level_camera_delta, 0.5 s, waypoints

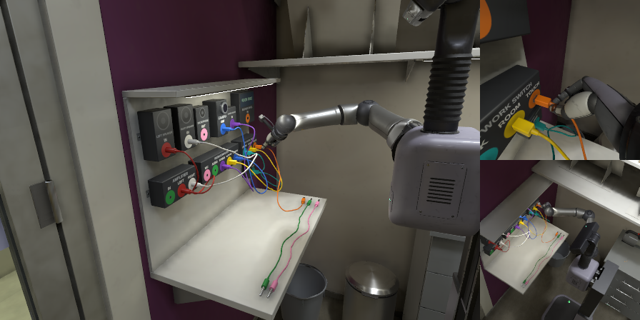R 92 313 1194, -60 73 33, 48 0 88, 0, tips 12 33 105, 14 47 105, 6 37 61, -8 34 54. Base. Camera 534, -1 30 96, 100 4 0

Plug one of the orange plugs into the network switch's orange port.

R498500502500500500501t502518493i503484493m500500496r500500496 B500500500
